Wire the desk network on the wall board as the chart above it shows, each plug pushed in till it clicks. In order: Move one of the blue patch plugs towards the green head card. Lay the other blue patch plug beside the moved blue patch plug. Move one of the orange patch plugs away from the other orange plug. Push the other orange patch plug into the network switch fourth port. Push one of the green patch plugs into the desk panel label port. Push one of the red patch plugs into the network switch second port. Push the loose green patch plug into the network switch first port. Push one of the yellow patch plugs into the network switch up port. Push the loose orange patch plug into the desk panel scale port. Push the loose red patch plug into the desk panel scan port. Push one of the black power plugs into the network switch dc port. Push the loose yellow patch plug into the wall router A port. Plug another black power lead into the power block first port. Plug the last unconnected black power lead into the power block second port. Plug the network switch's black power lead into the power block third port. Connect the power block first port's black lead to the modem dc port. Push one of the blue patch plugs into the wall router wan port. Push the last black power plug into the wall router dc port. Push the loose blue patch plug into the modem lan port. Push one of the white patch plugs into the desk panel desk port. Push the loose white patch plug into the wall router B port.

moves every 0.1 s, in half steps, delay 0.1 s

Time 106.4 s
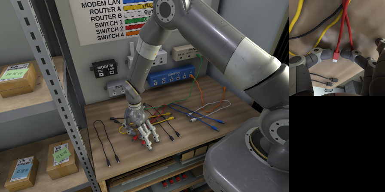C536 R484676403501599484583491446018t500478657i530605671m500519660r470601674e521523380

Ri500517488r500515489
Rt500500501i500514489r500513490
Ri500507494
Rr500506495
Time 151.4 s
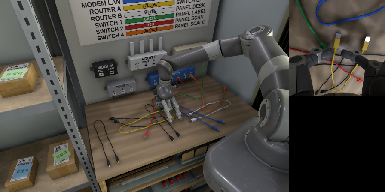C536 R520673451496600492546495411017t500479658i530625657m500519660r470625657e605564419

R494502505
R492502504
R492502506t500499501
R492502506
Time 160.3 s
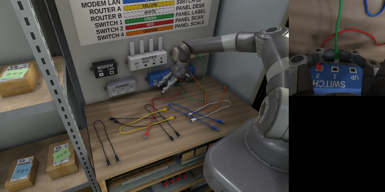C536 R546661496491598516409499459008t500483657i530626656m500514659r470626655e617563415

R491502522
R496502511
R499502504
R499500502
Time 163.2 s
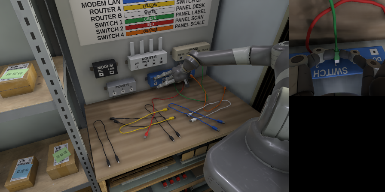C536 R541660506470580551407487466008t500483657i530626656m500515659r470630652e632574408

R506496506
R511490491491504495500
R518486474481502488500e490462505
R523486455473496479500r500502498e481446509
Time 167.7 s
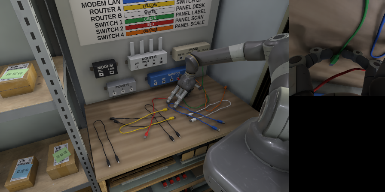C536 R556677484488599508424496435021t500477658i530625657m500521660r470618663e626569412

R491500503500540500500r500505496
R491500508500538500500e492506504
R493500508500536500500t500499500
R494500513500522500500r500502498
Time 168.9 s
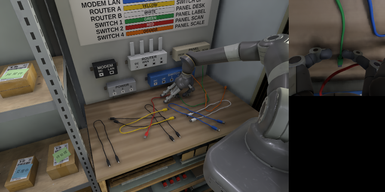C536 R553677487491599512405495470022t500477657i530625657m500522660r470623659e622570414

R487482502
R483482507
R486488512
R490496513
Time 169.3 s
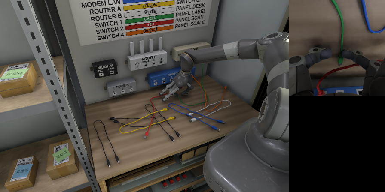C536 R550674488491599512405495470022t500476658i530625657m500522660r470623659e620568414

R495500509
hold
hold
hold
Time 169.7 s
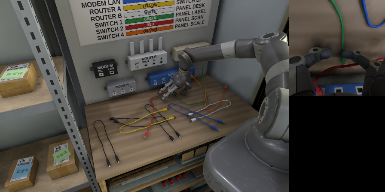C536 R549673490491599512405495470022t500476658i530625657m500522660r470623659e618568415

hold
hold
hold
hold
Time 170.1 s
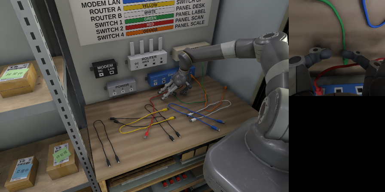C536 R549673490491599512405495470022t500476658i530625657m500522660r470623659e618568415

hold
hold
hold
hold
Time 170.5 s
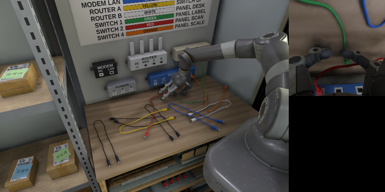C536 R549673490491599512405495470022t500476658i530625657m500522660r470623659e618568415

hold
hold
R501492496t500498500m500501500
R500482492t500496500m500504500e507492498
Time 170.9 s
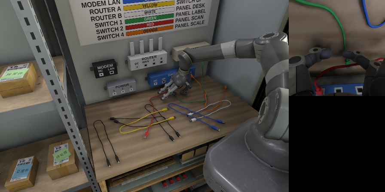C536 R549673490491599512405495470022t500476658i530625657m500522660r470623659e618568415

R497466491m500504500e510484495
R494458494
R484458503504494501500
R471464518509486505500
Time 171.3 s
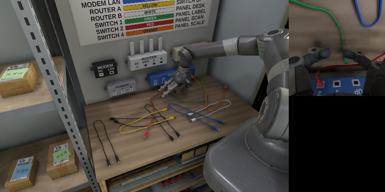C536 R548667488491599512405495470030t500473658i530625657m500525660r470623659e620565414

R463480530516476509500
R463496539521470513500e511526497
R473502533519472512500e516534497
R482502526514480509500t500499500
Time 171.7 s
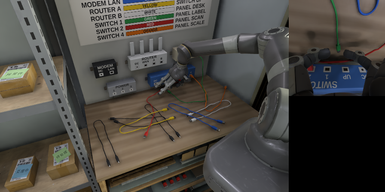C536 R540662494482596521412493454030t500472658i530625657m500526660r470623659e620565414

R489500515509490505500
Rt500498500
hold
hold
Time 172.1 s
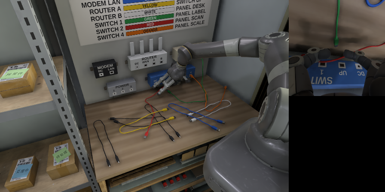C536 R537662497476594525416494446030t500473657i530625657m500526660r470623659e621568414

Rt500497501
R502502501499498502500
R502508494
R504518489499498502500
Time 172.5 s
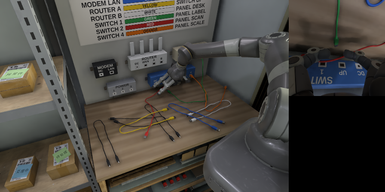C536 R537662497476594526416493446030t500472657i530625657m500526660r470623659e622568414

R505530485499496504500
R505538485
R505542491499498502500
R503542497
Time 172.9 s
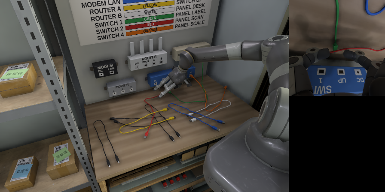C536 R538667494474593525417492445032t500470658i530625657m500526660r470623659e624571413

R499536504
R496526511t500501500e491528503
R493516517
R490510518
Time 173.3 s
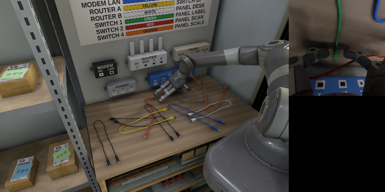C536 R538675495473593525417491445032t500470658i530625657m500526660r470623659e623576413

R490504518t500501500
R493504517
R498504514
R501504511
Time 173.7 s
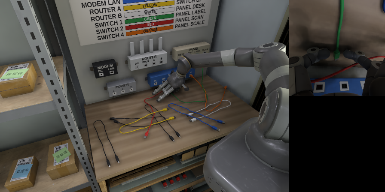C536 R536676499474593526417492445031t500472658i530625657m500526660r470623659e619578415

hold
hold
R506502508
R509502511
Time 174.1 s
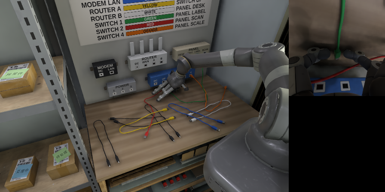C536 R536677499474593527416492446030t500473657i530625657m500526660r470623659e619578415

R511502512t500498501
R511502512
R511502512
R509502511
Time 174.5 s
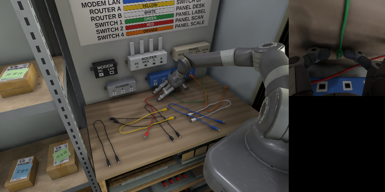C536 R537676501474593527416492446030t500473658i530625657m500526660r470623659e619578415

Rt500497501
R508502509
hold
hold
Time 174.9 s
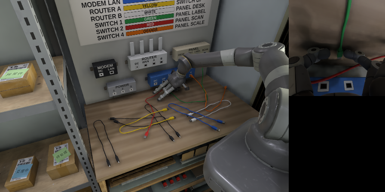C536 R538676501474593528416493446030t500472658i530625657m500526660r470623659e619578415

hold
Rt500497501
Rt500499501m500499500r500502498
Rt500504501m500495500
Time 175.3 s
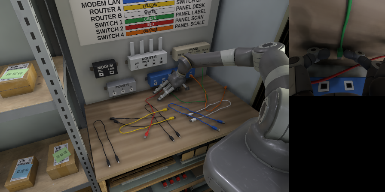C536 R538676501474593528416493446031t500472658i530625657m500526660r470623659e619578415

Rt500505500
Rm500495500
Rt500503500m500495500
Rt500502500m500495500
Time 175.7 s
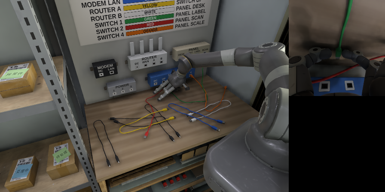C536 R538676501474593528416493446022t500476658i530625657m500521660r470622659e619578415

Rt500503500m500495500
Rt500503500m500495500
Rt500504500m500495500
Rt500504500m500495500
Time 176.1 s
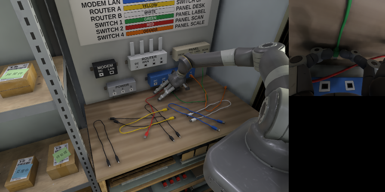C536 R538676501474593527416493446013t500480658i530625657m500516660r470622659e619578415

Rt500504498i500499501m500492496r500502498
Rt500512493i500493506m500479487r500499501
Rt500519487m500469477r500495504
R504502501t500521486i500492506m500468476r500492506
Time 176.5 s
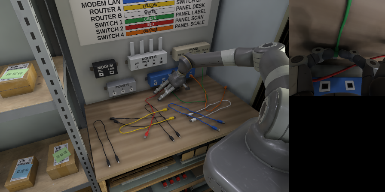C536 R538676501474593527416492446008t500482658i530623658m500513660r470621660e619578415

R505500497i500492506r500491507
R508496488i500492506m500468477r500492506
R512494474i500492506r500492505e527496487
R516486461i500492505r500495503e534488485
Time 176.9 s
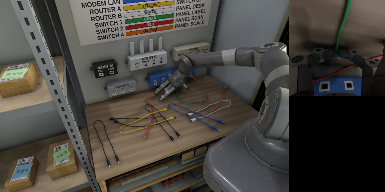C536 R539676500474593527416492446007t500483658i530615665m500513660r470612667e621577414

R516478450t500521486i500492505r500496502
R517468445498498499500t500519488i500492505m500470479r500494503
R522460444495498496500t500520487i500492505m500469478r500494504e538460478
R521460452t500521486i500492505m500468476r500494503e531464480
